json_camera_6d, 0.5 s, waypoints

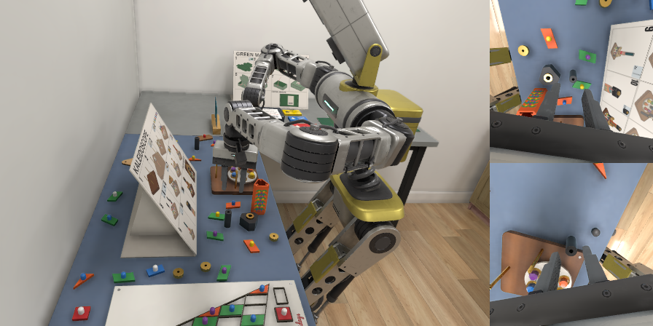R 6 -44 1298, -9 86 49, 79 -24 56, 35. L -32 62 947, -9 86 50, -99 -13 5, 35. Base. Camera 675, 9 -87 -49
{"right": {"position": [0.006, -0.044, 1.298], "rotation": [-0.602, -0.441, 0.665, 0.794, -0.240, 0.559], "gripper": 0.035}, "left": {"position": [-0.032, 0.062, 0.947], "rotation": [-0.106, 0.487, -0.867, -0.991, -0.129, 0.048], "gripper": 0.035}, "base": [0.000, 0.000, 0.000]}

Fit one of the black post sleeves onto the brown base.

{"right": {"position": [0.002, -0.021, 1.312], "rotation": [-0.602, -0.441, 0.665, 0.793, -0.240, 0.559], "gripper": 0.035}, "left": {"position": [-0.032, 0.062, 0.947], "rotation": [-0.106, 0.487, -0.867, -0.991, -0.128, 0.049], "gripper": 0.035}, "base": [0.000, 0.000, 0.000]}
